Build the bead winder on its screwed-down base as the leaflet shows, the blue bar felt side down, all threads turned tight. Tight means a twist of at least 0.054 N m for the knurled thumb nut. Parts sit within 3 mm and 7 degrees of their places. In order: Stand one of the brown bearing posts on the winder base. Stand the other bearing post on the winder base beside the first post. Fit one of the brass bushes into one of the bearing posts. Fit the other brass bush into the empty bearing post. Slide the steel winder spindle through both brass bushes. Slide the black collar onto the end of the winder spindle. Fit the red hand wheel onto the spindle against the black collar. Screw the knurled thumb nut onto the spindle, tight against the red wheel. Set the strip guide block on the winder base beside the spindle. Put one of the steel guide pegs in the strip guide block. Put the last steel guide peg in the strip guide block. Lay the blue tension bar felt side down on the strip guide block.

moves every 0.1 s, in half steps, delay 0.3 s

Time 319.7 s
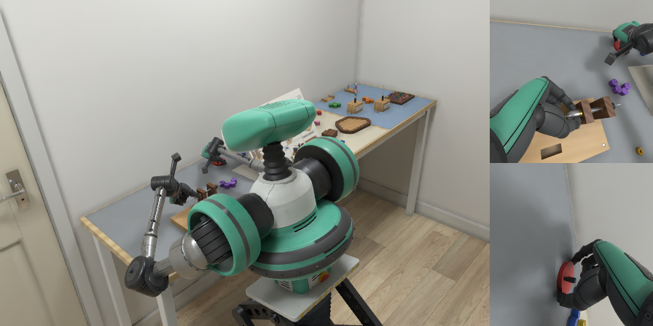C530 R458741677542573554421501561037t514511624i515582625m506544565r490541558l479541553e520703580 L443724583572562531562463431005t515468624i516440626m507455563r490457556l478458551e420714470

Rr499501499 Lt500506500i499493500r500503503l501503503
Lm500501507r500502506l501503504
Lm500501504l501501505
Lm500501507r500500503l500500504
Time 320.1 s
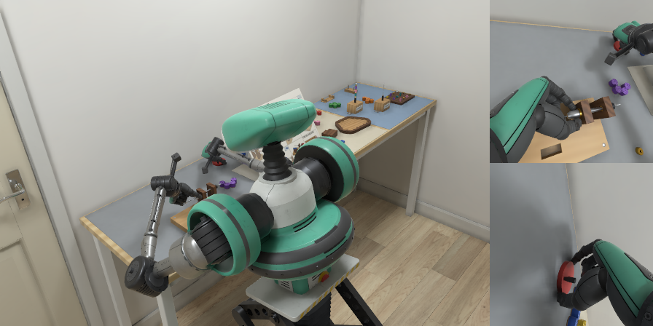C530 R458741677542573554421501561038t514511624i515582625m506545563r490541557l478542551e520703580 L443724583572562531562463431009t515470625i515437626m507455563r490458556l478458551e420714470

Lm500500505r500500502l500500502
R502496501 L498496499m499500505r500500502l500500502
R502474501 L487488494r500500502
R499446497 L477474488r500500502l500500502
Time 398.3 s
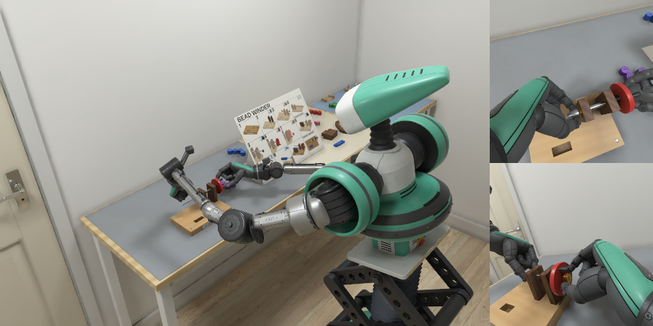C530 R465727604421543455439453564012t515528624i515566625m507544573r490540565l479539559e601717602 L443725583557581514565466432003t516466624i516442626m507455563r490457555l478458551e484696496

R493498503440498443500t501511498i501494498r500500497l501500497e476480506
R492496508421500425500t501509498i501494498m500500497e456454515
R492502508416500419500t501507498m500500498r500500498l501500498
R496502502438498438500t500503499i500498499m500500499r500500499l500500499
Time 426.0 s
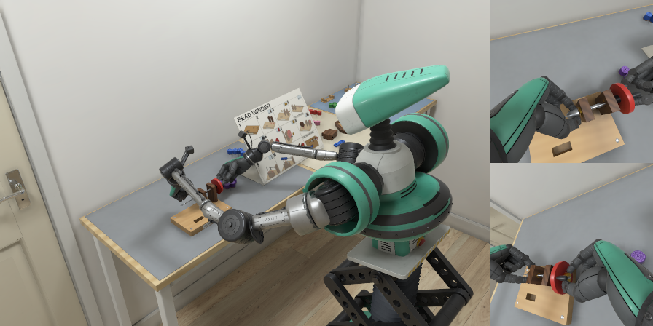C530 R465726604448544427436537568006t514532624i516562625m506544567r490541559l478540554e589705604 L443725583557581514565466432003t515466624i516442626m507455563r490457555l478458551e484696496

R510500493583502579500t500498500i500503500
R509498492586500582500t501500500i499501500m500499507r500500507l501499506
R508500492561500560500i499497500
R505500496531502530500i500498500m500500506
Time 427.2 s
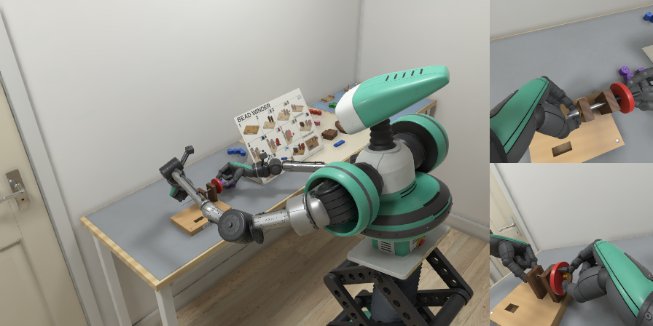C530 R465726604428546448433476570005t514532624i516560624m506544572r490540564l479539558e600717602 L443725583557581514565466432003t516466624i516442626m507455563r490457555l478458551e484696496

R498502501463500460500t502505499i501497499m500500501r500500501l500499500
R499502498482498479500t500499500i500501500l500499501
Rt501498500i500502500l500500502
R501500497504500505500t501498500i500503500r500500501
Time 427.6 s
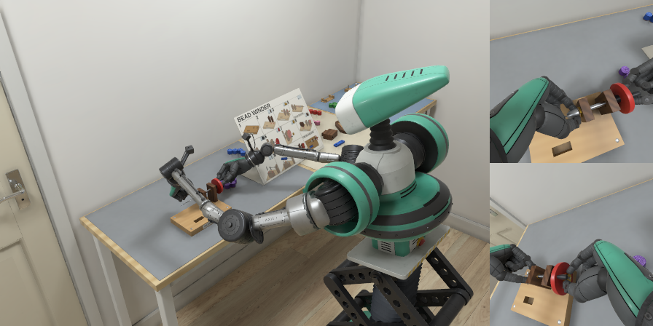C530 R465726604445545429435531569004t513533624i516559624m506544569r490540561l479540555e592708604 L443725583557581514565466432002t516466624i516442626m507455563r490457555l478458551e484696496

R501498497531502530500t501498500i500503500
R505498496563502560500
R508498494582502578500
R509498492584500581500t501500500i498504501m500500504r500500503l500500503 Lt500480493i504523490
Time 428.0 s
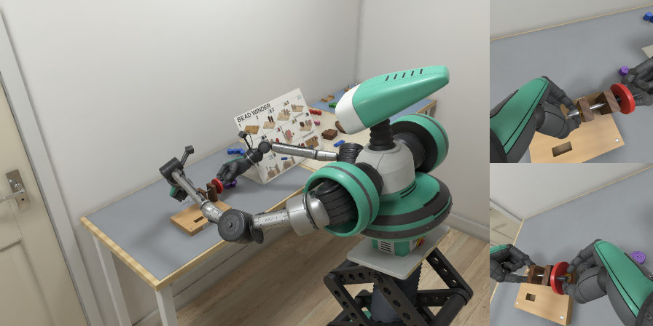C530 R465726604447545428435533569008t513530624i517562624m506544571r490540563l479539557e590706604 L443725583557581514565466431002t516466624i516442626m507455563r490457555l478458551e484696496

R508500492564500561500i498500501
R505502498532502534500i499499501
R502500499509500511500i500496500
R500498500497500499500t500502500i500499500
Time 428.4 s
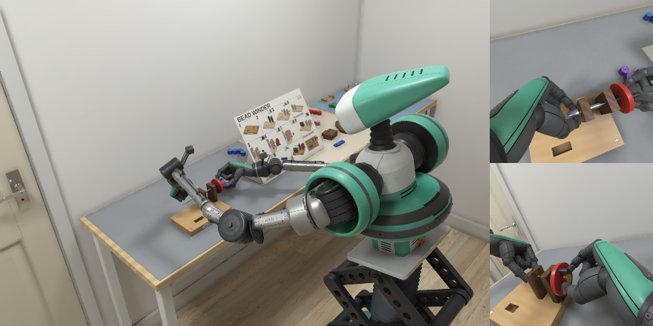C530 R465726603424544453436460566011t514529624i516565625m506543573r490540564l479539558e600716602 L443725583557581514565466432003t516466624i516442626m507455563r490457555l478458551e484697496

R499496503481500482500t501509498i501493498m500500498r500500499l500500499
R497498503459500461500t502516496i502488496m500500497r500500497l501500497e487500490
R495496504444500448500t502517495i503485495m500500497
R495496504440500443500m500500497r500500497
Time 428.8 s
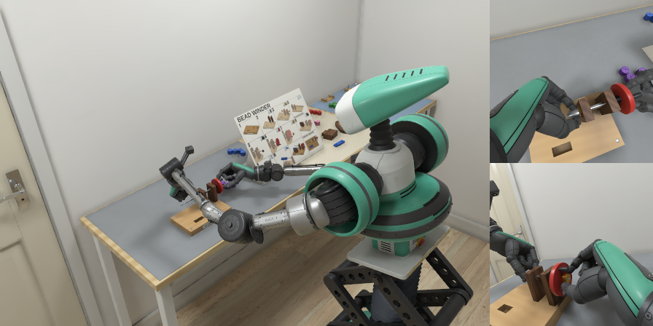C530 R465726604421542456439452563009t515529624i515563625m506544574r490540566l479539560e602717603 L443725583557581514565466432003t515466624i517442626m507455563r490457555l478458551e484696496

R495500504442498442500t504516495m500500497r500500497l501500497
R495500504443498444500t505517495i501488496m500500497
R496500502461498460500t507517495m500500497r500500497
R498502496483500481500t507513496i500492497m500500497r500500497l500500498 L502498499500500500500
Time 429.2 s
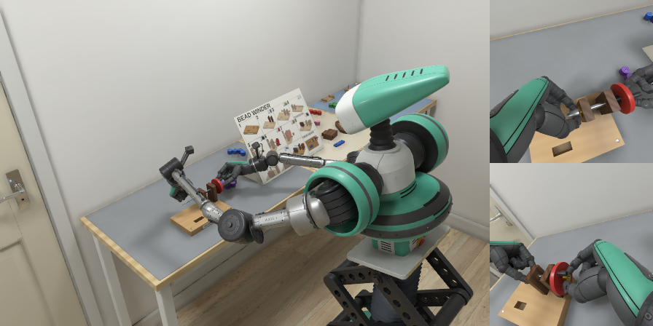C530 R465726604437547438431503573004t512532624i517558624m507544571r490540563l479539557e597714602 L443725583557581514565466432003t515466624i517442626m507455563r490457555l478458551e484696496

Rt503504499i500498499m500500497 L503498501t503480492
Rm500501498r499501499l500501499
Rt503505499i501496499
Rt503506498i501495499l500501500
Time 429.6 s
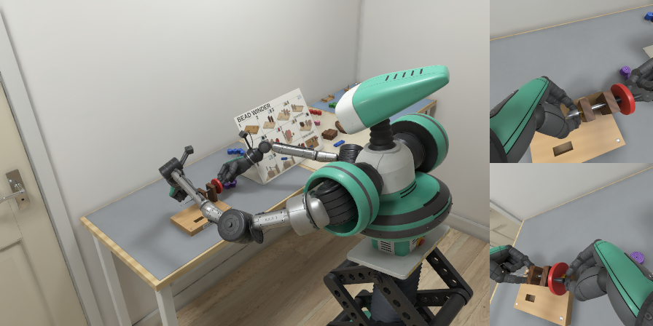C530 R465726604447544428436535568000t513538622i517554623m507544567r491540559l479539554e590707603 L443725582557581514565466432003t515466624i517442626m507455563r490457555l478458551e484696496

R498500496t503504499i500498500m500499501r500501501
R501500497t502496501i499505501m500498504r500500502l500500503
R501500497t502490502i498511502m500500503r500500506l500499503
R502502499t502488502i499512502m499500507
Rt502488501i499510501r500500504l500500502
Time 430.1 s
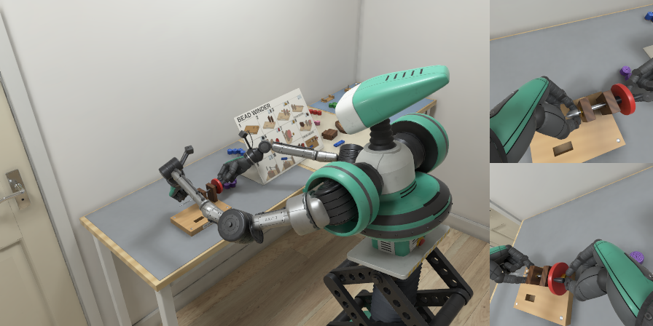C530 R465726604447545428436535568000t513538623i517555623m507545565r490541559l479541553e590707603 L443725582557581514565466432003t515466624i517442626m507455563r490457555l478458551e484696496

Rt502490501i499504500m500500505r500500502l500500502
Rm500500502r500500502
Rt500500501l500500502
Rt500502500
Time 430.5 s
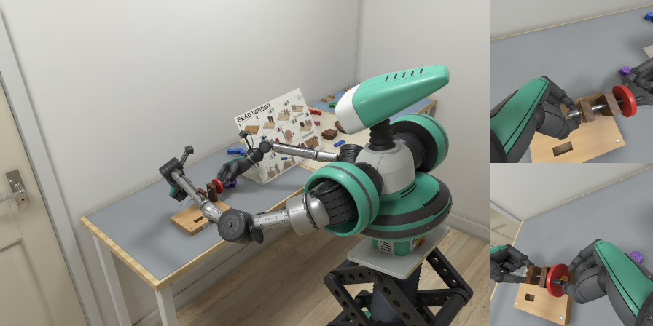C530 R466726604447545428436535568012t514528624i516566625m506544572r490541564l478540557e590707603 L443725583557581514565466432003t515466624i517442626m507455563r490457555l478458551e484696496

Rl501500501
hold
Rl501499501
R502498499503500503500t499502500 Lt502482494i502520492
R505498498514500511500t500506499i501495499m500500499r500500499l500500499e518510507 Lt502484495i502518493
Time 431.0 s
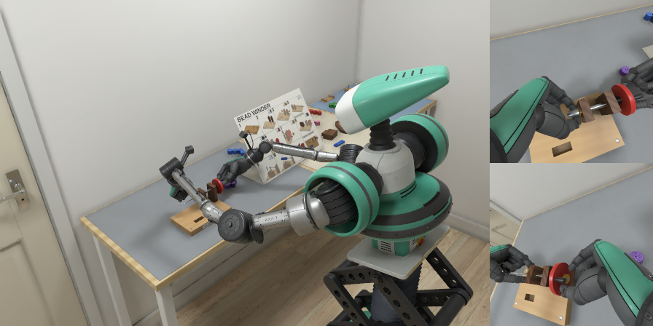C530 R466726604447545428436535568015t516525625i515568625m506544574r490541566l479540559e590707603 L443725583557581514565466432003t516466624i517442626m507455563r490457555l478458551e484696496

R507500495523500523500t500501500i501500500m500500501l500500499 Lt502486496i503516494
R507500495527500527500i500500501m500500501l500500499 Lt502487496i503515495
R503500497527500527500m500500501l500500501 Li502514495
R501498497527500527500 Lt501487496
R502500495527500527500 Lt501488496i501513495
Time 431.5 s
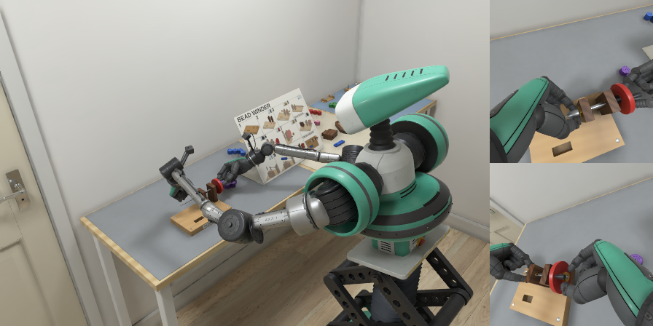C530 R466726604444547432433524571011t515529624i516565625m506543574r490540566l479539559e593709604 L443725583557581514565466432003t516467624i516442626m507455563r490457555l478458551e484696496

R502500495529500527500
R503500497526502524500 Lt502488497
hold
R502500499504500505500 Lt501488497i502512496
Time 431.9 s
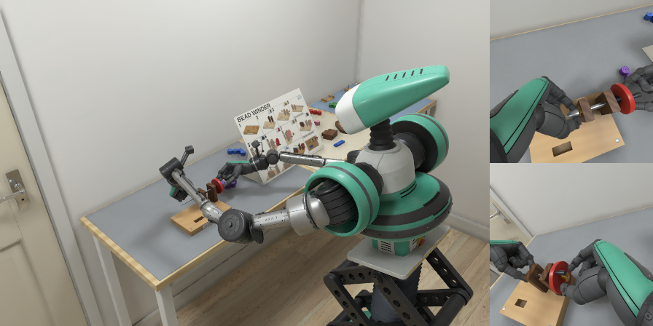C530 R466726604435548441431496572014t515527624i515567626m506543575r490540566l479539560e598715602 L443725583557581514565466432003t516467624i516442626m507455563r490457555l478458551e484696496

hold
R500500500
R497498499t500502500i500497499
R495500498t500507499i501492498m500500498l500500499
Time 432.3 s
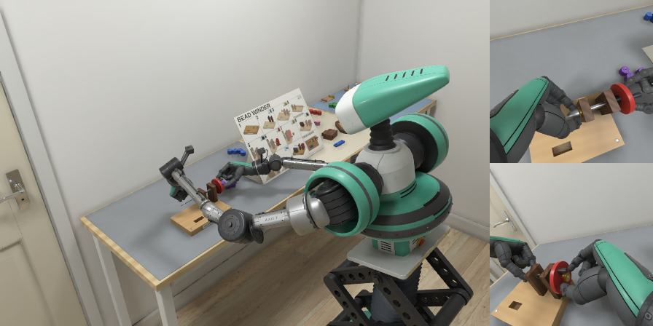C530 R466726603430547446432480571014t515527624i515567626m506543575r490540566l479539560e600717601 L443725583557581514565466432004t516467624i516442626m507455563r490457555l478458551e484696496

R492504497t500502500i500497500m500500499l501500500
Ri500501500r500500501
Rm500500501
Rt500499500i499500500
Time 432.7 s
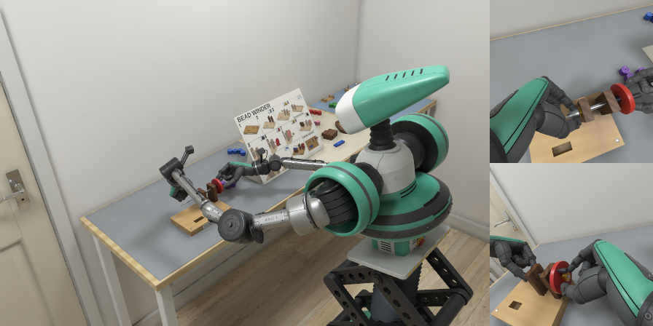C530 R466727603430547446432480571010t515529624i515564625m506543574r490540566l479539560e600717601 L443725583557581514565466432004t515467624i516442626m507455563r490457555l478458551e484696496

Rt500501500i500499500
Rt501506499i501494499m500500498r500500498l500500498
Rt501507498i501493498m500500497r500500497
Rm500500497l500500497
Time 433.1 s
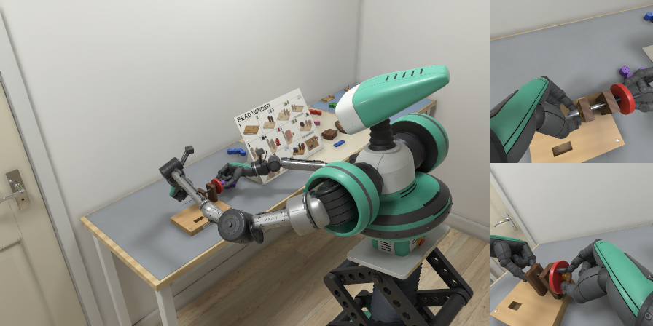C530 R465727603430547446432480571009t515530624i515564625m506543574r490540566l479539560e599717601 L443725583557581514565466432004t515467624i516442626m507455563r490457555l478458551e484696496

R500498500493500494500t500505499m500500497r500500497
R498498501485500485500m500500497r500500497l500500497
R499496503478500479500i501495499m500500497r500500497e487482510
R499498503477500477500t501506498m500500497r500500497l501501498
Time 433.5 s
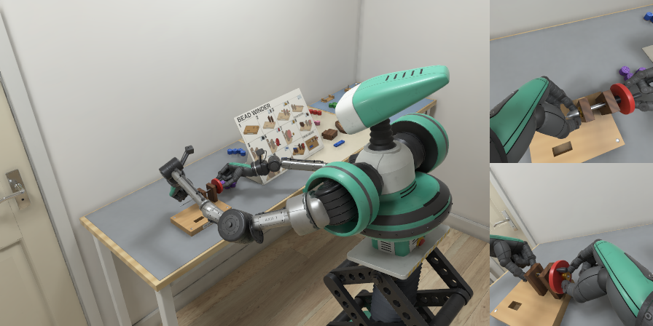C530 R465727603430547446432480571005t515532624i516561625m506543572r490540564l479539558e599717601 L443725583557581514565466432004t515467624i516442626m507455563r490457555l478458551e484696496

R499498503477500477500t502507498m500500497r500500497l501501498
R498498501475500478500
R499498503474500476500m500500497r500501498l500501498
R501498502476500476500
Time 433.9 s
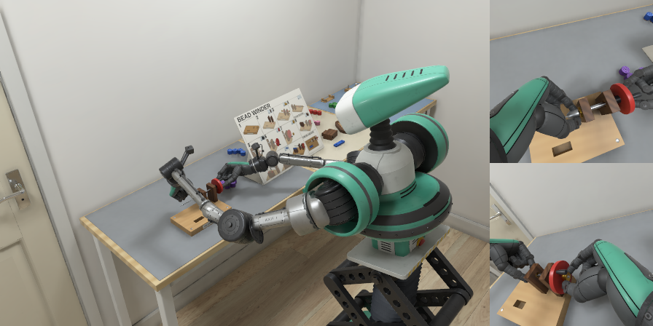C530 R465727603436548440431499573005t514532624i516561625m507544568r490540560l479540555e597714602 L443725583557581514565466432004t515467624i516442626m507455563r490457555l478458551e484696496

R501498502477500477500
R499500503477500477500t503506499m500501500r499502499
R499498503484500483500
hold
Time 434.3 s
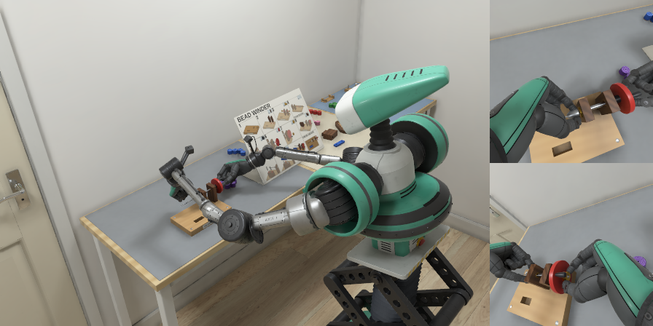C530 R465727604443547432433523571005t514532624i516561625m507544565r491541558l479541552e593710603 L443725583557581514565466432003t515467624i516442626m507455563r490457555l478458551e484696496

hold
R502498499501500502500m500500499
R503498501502500504500t501502499i500498499
R503500501503500503500t500499500i500501500m500500501 Lt501490497i502512496
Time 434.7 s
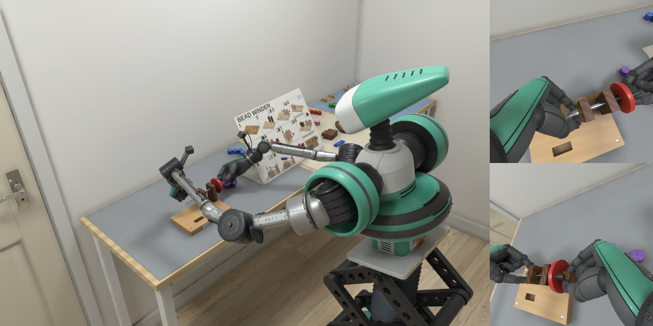C530 R465727604448545427437538568005t514533624i516561625m507545565r490543557l479541552e589706603 L443725583557581514565466432003t516467624i516442626m507455563r490457555l478458551e484696496

R503500501506500504500m500500501 Lt501492498i502509497
R502498499515500513500t500498500i500502500 Lt500497499i500503499
R504498498522500521500t500497500i500502500 Lt500501500i500499500
R503498497522500521500 Lt500501500
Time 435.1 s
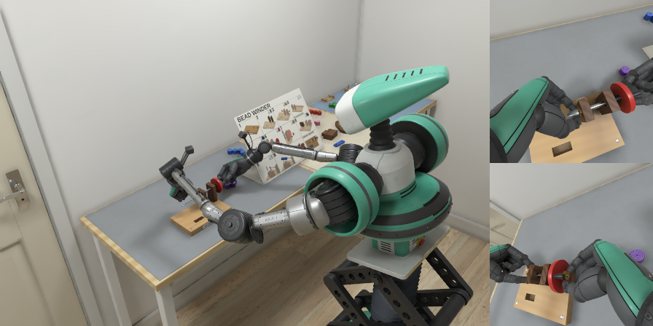C530 R465727604448545428437536568006t514533624i516562625m507545564r490543557l479541552e590707603 L443725583557581514565466432003t516467624i516442626m507455563r490457555l478458551e484696496

R501500497519500518500 Lt500502500i500498500
R501500497516500517500t501498500m500500502r500498503l500499502 Lt500502500i499498500
R501500497515500515500i500501500r500498504 Lt500505500i499494500m500500502r500501502l500501501
R501500497515500515500i499501500m500498505r500499504l500498505 Lt500503500m500500504
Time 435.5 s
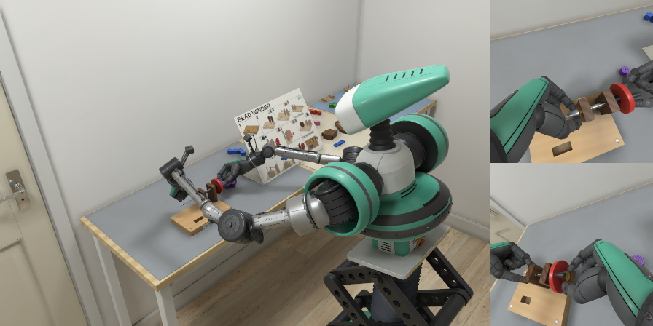C530 R466727604443548433433520572010t514530624i516564625m507545565r490543557l479541552e593710603 L443725583557581514565466432006t515469624i516440626m507455563r490457555l478458551e484696496

R501498497515500515500m500498505e513508501 Lt500501500i500497499m500501504r500501505l501502505
R501500497515500515500r500500502l501499504 Lm500501507r500501504l500501503
R501500497515500513500r500500502 Lm500500504r500501507l501502506
R501500497508500509500m499500502r500500502 Lm500499504
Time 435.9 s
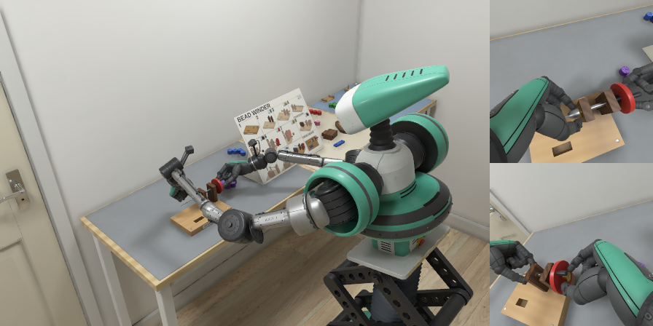C530 R465727604438548439431504573012t515528624i516565625m507544567r490541561l478540555e596713602 L443725583557581514565466432012t515472624i515435626m507455565r490458557l478459551e484696496

Rr500500502 Lm500500502r500500504l501501504
Rm500501502 Lm499500502
R500500500m500501501 Lt500497500i500502500m499501503r500500501
Rt500499501m500501501r500499501 Lt500495500i500504500
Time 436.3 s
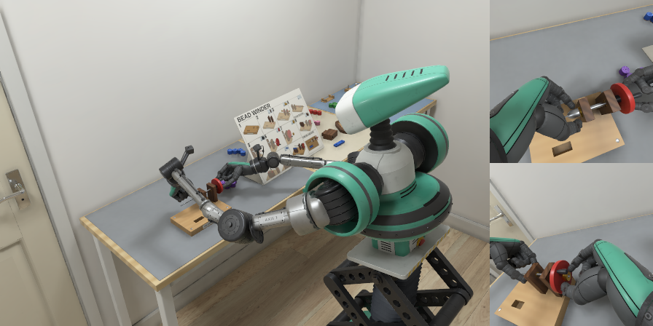C530 R465727603433548443432491572011t515528624i515566625m507542571r490541563l479539559e598715602 L443725583557581514565466432012t515472624i515435625m507456570r490460564l479461557e484696496

Lt500495500m500500502
Lt499495500i500504500
Lt499500500i500504500
Lt500501500i501504500
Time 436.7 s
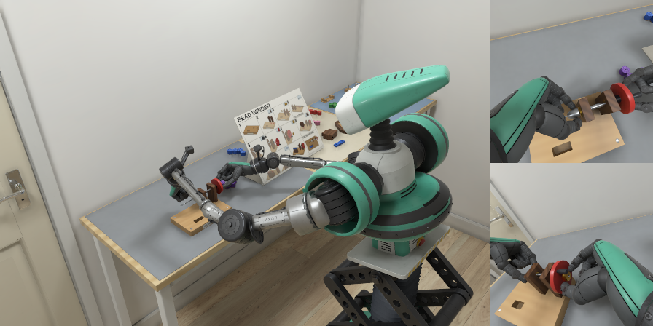C530 R465727603433548443432490572012t515528624i515566625m506543573r490540565l479539559e598715602 L443725583557581514565466432007t515469625i515437625m506457574r490459566l479461559e484696496

Lt500497499i500501499
Lt501491498i501504499m500500499r500500499l500500499
Rt501500499 Lt501487496i501508497m500500497r500500497l500500497
Ll501500497
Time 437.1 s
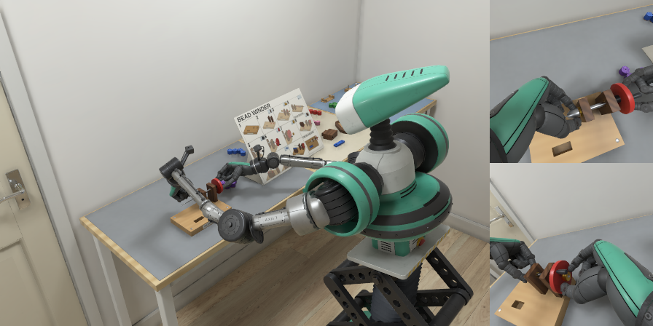C530 R465727603433548443432490572012t515527625i515566625m506543573r490540565l479539559e598715602 L443725583557581514565466432005t515469625i516440626m506456574r490459566l479461559e484696496

Lt501490497i501510497m500500497r500500497
Lm500500497r500500497l501499497
Rt500502500i500498500 Lm500500497
Rt500507499i501494499m500501499r500501498l500501499 Lm500500497r499500497
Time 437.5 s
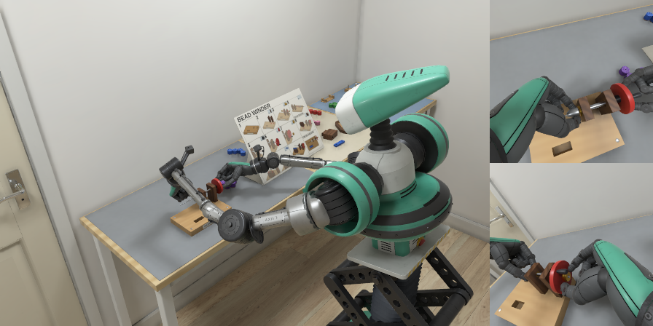C530 R465727603433548443432490572012t515527624i515566625m506543573r490540565l479539559e598715602 L443725583557581514565466432002t515465624i516440625m506456572r491460563l479461557e484696496

Rt500506499m500500497r500500497l500500497 Lm500500497r499500497l500500498
Rm500500497
R500496500t500504499i500496499m500500497r500500497l501500498 Lm500500497r500499498l500499498
R499494498m500500497r500500497l501501498
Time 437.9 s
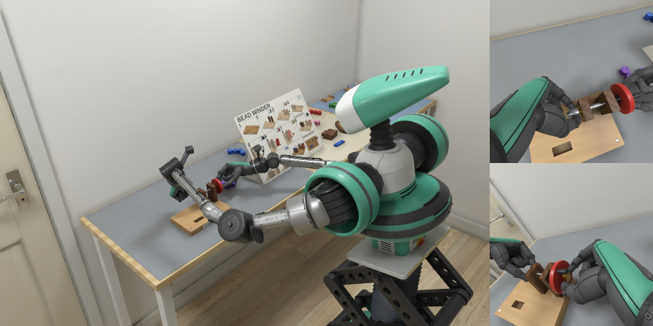C530 R465727603433548443432490572007t515531623i516563625m506543572r490540564l479539558e598715602 L443725583557581514565466432002t515465624i516440625m506456568r490460560l479460554e484696496

Rt500505499i500495499m500500497l501501498 Lm500500497r500499498l500499499
R500496500499500498500t501506499i501495499m500500497r500500497l500501498
R500498500492500492500i501494499m500500497l500500498
R498498501482500484500t501507498i501493498m500500497r500501497l500500498 Lm500499498r500498499l500499499
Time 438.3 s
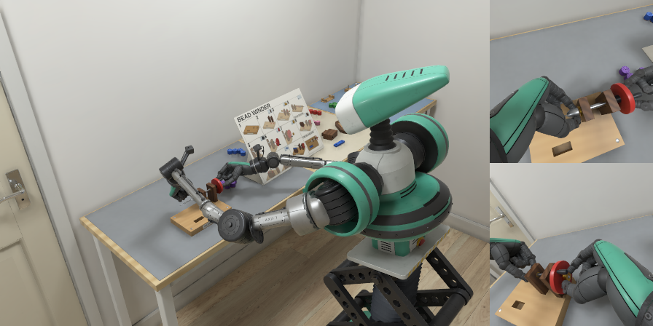C530 R465727603433548443432491572006t515532623i516561624m506544569r490540561l479540555e598715602 L443725583557581514565466432002t515465624i516440625m506456565r490459557l479459552e484696496

R498498501478500479500t501508498m500500497l500501498
R498498501477500477500t501509498i501492498m500501498
R501500502477500477500t502511497i501490497r500501499
R501500502478500479500t503513496i502489496m500501499l500501499
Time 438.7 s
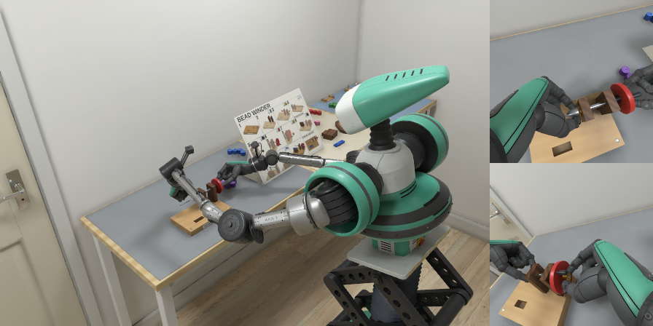C530 R465726603437548439432502573005t514532623i516561625m507544565r490541558l479540552e597714602 L443725583557581514565466432003t515465624i516440625m506455563r490458556l478459551e484696496

R499500503478500479500i502488496r499501499
R499500503478500479500t504514496r499501499
R500498500485500487500t504515495i502487495r499502499
hold
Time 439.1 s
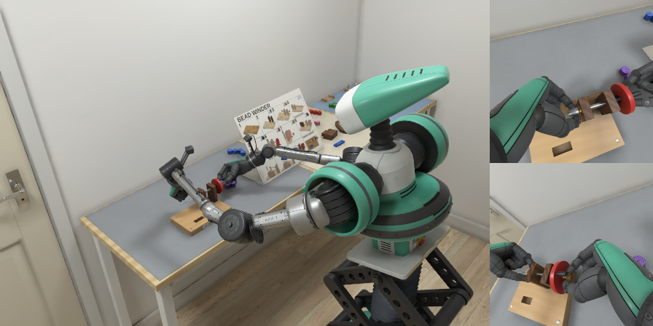C530 R465726603443546432434524571005t514533624i516560625m507545563r490542557l478542551e593710603 L443725583557581514565466432002t515465624i516440625m506455562r490457556l478458550e484696496

Rt503516495i502486495r500501500 Lt500494498i501508497
Lt500497499i501505498m500500501r500500501l500500501
Rt503512497i502489497 Lt500496499i501506498m500501503r500501502l501501502
R501498502499500498500t501504499i501496499 Lt501491498i502509497m500501502
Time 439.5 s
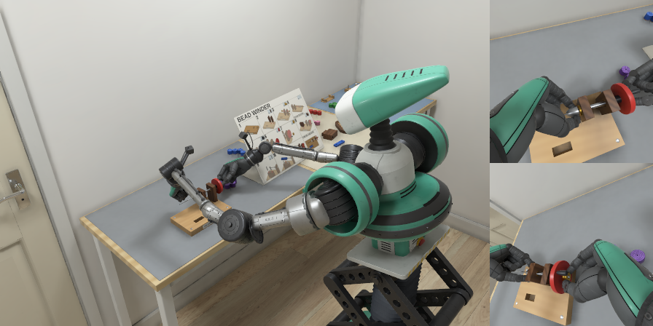C530 R465726603447545428436535569005t514533623i516560624m507545563r489543556l478542551e590707603 L443725583557581514565466432001t515464624i516440625m506455562r490457556l478458550e484696496

Rt500499500i500500499 Li502510497r499500500l501500500
Rt500498500i500501500 Lm500500499l500499499
R502500499503500503500t500498500i499502500 Lt500494498i501508498r500499499
R502500499511500510500i500501500 Lt500498499i500503499r501500500l500501500
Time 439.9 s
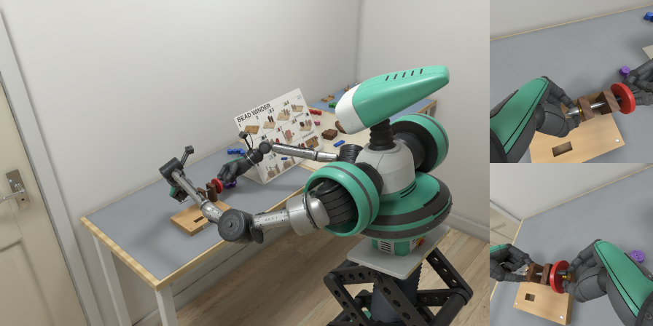C530 R465726604447545428436536568005t514533624i516561625m507545563r490543556l478542551e590707603 L443725583557581514565466432001t515464624i516441625m506456564r490458558l479459552e484696496

R502500499519500518500 Lt500501500i500499500m500500501l500501501
R503498497523500523500e526518504 L502498499t500501500i500498500r500501501
R502498495523500523500 Lt500502500i500498500
R501498497515500515500 Lt500503500i500498500
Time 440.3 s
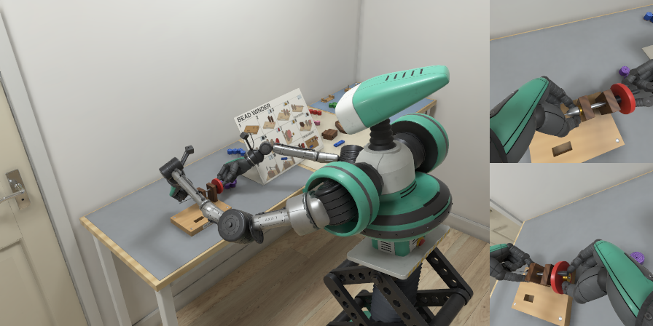C530 R465726604445546430435529570009t514531624i515563625m507545563r490543556l478542551e591708603 L443725583557581514565466432001t515465624i516441625m507456563r490457557l478459551e484696496

Rt501498500m500500502r500499502l500499501 L502498499t500503500i500497500
hold
R500500500500500500500i500501500 Lt500497500i499502500m500501510r500502508l501502507
Rm500499501l501500501 Lt500495500
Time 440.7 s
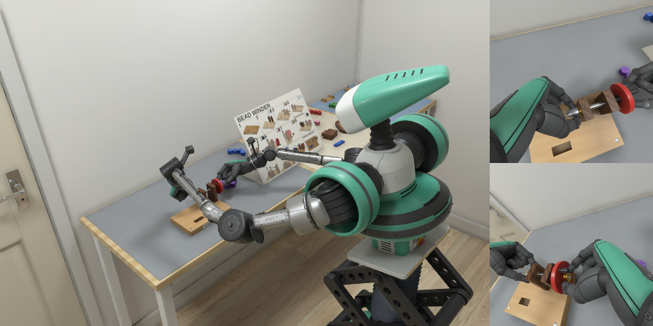C530 R465726603440548436432511572009t514531624i516563625m507545563r490543556l478542551e595711603 L443725583557581514565466432006t515467624i516437625m507456565r490458558l478459552e484696496

Li500504500r500501507
Lt500501500i500505500
Lt501492498i501508498m500500499r500499500
Lt502483494i503516494m500500497r500500497l500499498
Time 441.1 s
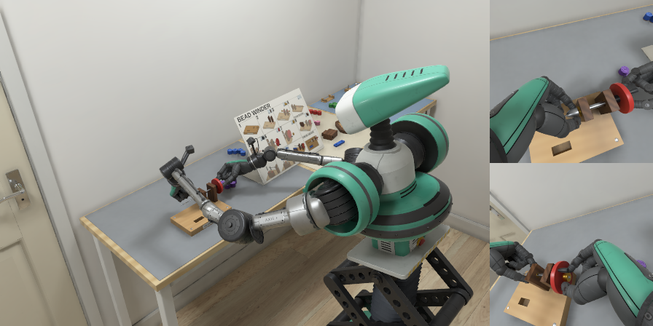C530 R465726604440548436432511572011t515529624i516564625m507544565r490542558l478541552e595711603 L443724583557581514565466432004t515466625i515438625m507457573r490460565l479461558e484696496

Lt503474489i504521490l501500497
Lm500500497r500500497l501500497
Li503522491m500500497r500500497l501499498
Lt502477491i504523491m500500497r500500497l500500498
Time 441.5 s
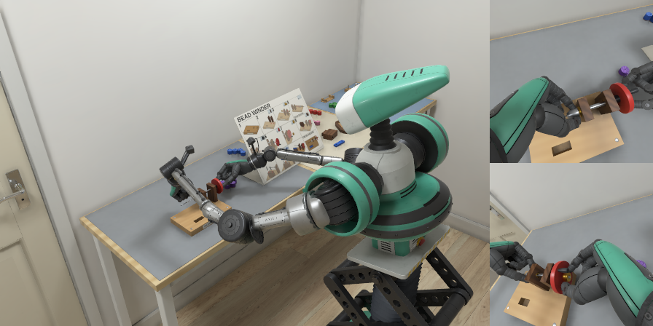C530 R465727604440548436432511572010t515529624i516564625m507544565r490542558l478541552e595711603 L443725583557581514565466432002t515465624i516440625m507457572r490460564l479461558e484696496

Lm500500497r500500497l500500498
hold
R499500498 Lm500500497r500499497l500499498
R497500499t500501501i499500501m500500509r500498508l500498507
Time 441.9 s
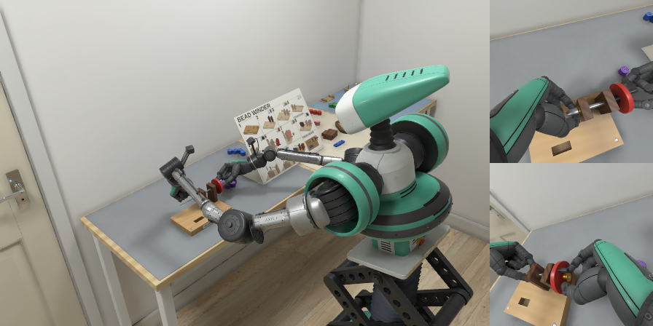C530 R465726604440548436432511572010t515529624i516564625m507544565r490542558l478541552e595711603 L443724583557581514565466432001t515464624i515440625m507456569r490460561l479460555e484696496

Rt500504501i499498501 Li504523490m500500497l500499498
Ri500497501 Lm500500497r499499498l500499498
R499500498t501506499i501496499
Rt502514496i502487496m500500498r500500498l501500499
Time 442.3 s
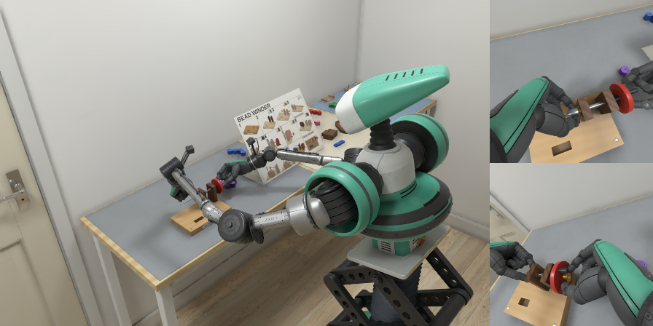C530 R465727604440548436432511572010t515529624i515564625m507543569r490541562l478540556e595711603 L443724583557581514565466432001t515464624i516440625m507456566r491459558l479460553e484696496

Rt503519493i503483493m500500497r500500497l501501497 Lt502477491m500499499r500498499l500499499
R499498498497500499500t502516494i502486495
R499498498492500492500t502516495i502486495m500500497r500500497l501501497
R499498498486500489500t503521493i503482493m500500497r500500497
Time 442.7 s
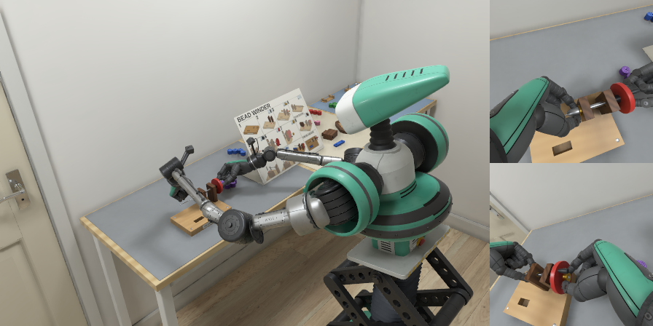C530 R465727604440548436432511572005t514532624i516561625m507544573r490540565l479539559e595711603 L443725582557581514565466432001t516464624i519440625m507456563r490458556l478459551e484696496

R497498499485500485500t503522492i503481492m500500497l500500498
R497500499482500484500t504523491i504480492m500500497r500500497l500500498
R499498498481500482500t504522492m500500497l500500498
R499498498482500484500
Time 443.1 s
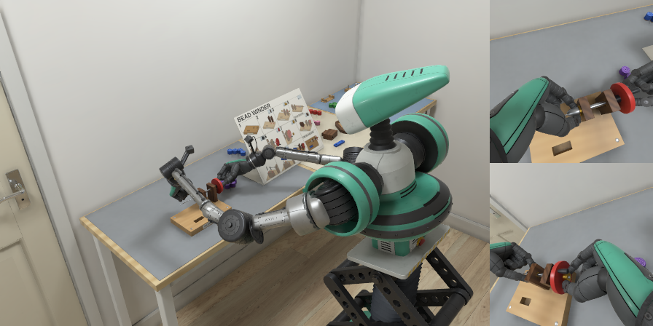C530 R465727604442547433433520572004t514533624i516560625m507544569r490540561l479540555e594710603 L443725582557581514565466432001t516464624i519440625m507455563r490457556l478458550e484696496

R498498496489498490500t504520493i501482493m500500497r500501498l500501498
R498498496i500484494m500500497r500501498 Lt503477490
Rt505518494i500486495
Rt506516495i502487496m500501498r500501499l500501499
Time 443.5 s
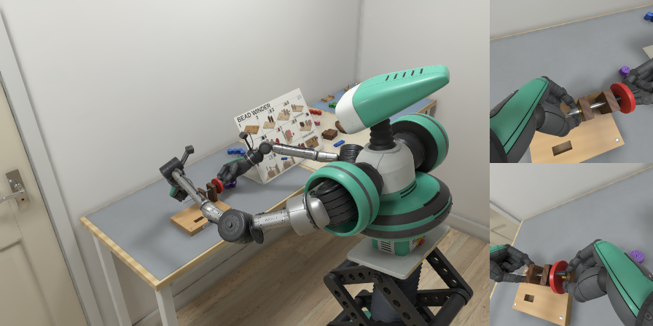C530 R465727604447545428437536569004t513533624i519559625m507544566r490540559l479540553e590707603 L443725582557581514565466432001t516464624i519440625m507455563r490457556l478458550e484696496

Rt504512497i501491497m500501499 Lt502483493i500519492
Rt501504499i500497499m500500501 Lt500494498i499506498
Rt499500500i499500500r500499501l500499501 Lt500501500i501500500
Rt499499500i500501500 Li501499500
